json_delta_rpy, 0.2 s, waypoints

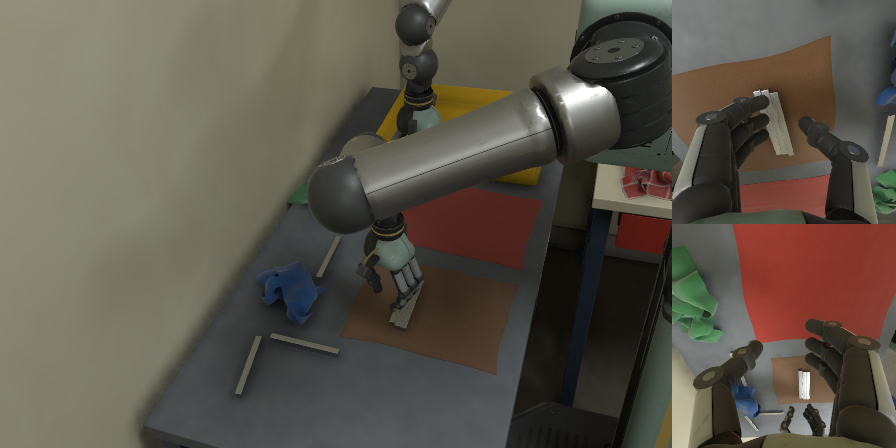R 439 -189 158, 0 1 -100, -100 0 0, 49, tips 0 -34 145, 23 32 146, 0 33 146, -23 33 146. L 412 119 72, 1 0 -100, 96 -29 1, 34, tips 0 27 144, 23 -25 147, 0 -25 147, -23 -25 147. Base. Camera 96 1051 998, 32 -72 -61, -93 -35 -7

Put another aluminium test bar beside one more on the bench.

{"right": {"position": {"x": -0.1, "y": 0.1, "z": 0.1}, "thumb": {"thumb_x": 0.0, "thumb_y": -0.1, "thumb_z": 0.1}, "index": {"index_x": 0.0, "index_y": 0.4, "index_z": 0.1}, "middle": {"middle_x": 0.0, "middle_y": 0.4, "middle_z": 0.1}, "ring": {"ring_x": 0.0, "ring_y": 0.4, "ring_z": 0.1}}, "left": {"position": {"x": 13.1, "y": 20.8, "z": 3.2}, "rotation": {"roll": 0.0, "pitch": 0.1, "yaw": -9.0}, "grip": 0.28, "thumb": {"thumb_x": 0.0, "thumb_y": 0.9, "thumb_z": 0.9}, "index": {"index_x": 0.0, "index_y": -0.9, "index_z": 0.0}, "middle": {"middle_x": 0.0, "middle_y": -0.9, "middle_z": 0.0}, "ring": {"ring_x": 0.0, "ring_y": -0.9, "ring_z": 0.0}}, "base": {"forward": -0.3, "left": 0.1, "turn_left": 0.0}}
